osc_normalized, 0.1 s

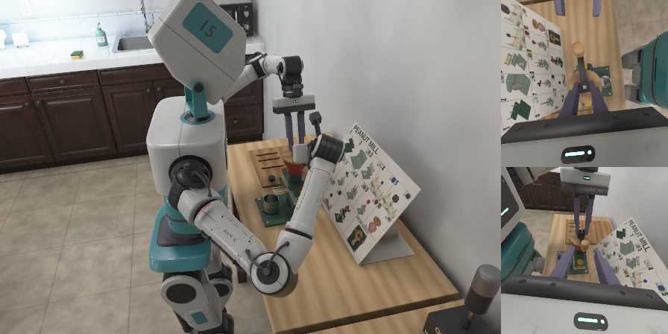R 388 -79 312, 3 82 -57, 100 -3 0, 50. L 376 61 260, 5 -32 -95, -99 -16 0, 25. Base. Camera 171 -1033 924, 4 83 -56, 100 -7 -3

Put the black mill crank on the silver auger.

[0.000, 0.000, 0.000, 0.000, 0.000, 0.000, 0.22, 0.000, 0.000, -0.005, 0.000, 0.000, 0.000, 1.00, 0.000, 0.000, 0.000]
